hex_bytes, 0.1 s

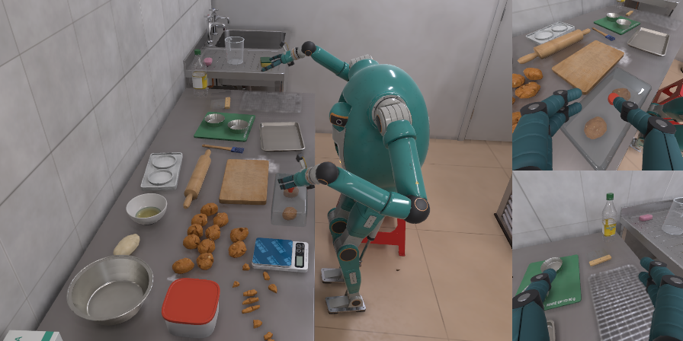R 61 808 2163, -83 47 30, 35 1 94, 122, tips 0 -70 146, 12 69 147, -12 69 147. L 119 913 1275, -43 60 68, 85 1 53, 45, tips 0 31 145, 12 -30 146, -12 -30 146. Base. Camera 1078, 0 56 83, 100 1 0

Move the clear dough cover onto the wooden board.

80080080080080080009F80080080080080080080080080081186B85679A7E984AA27800800800800800800800800800800800800
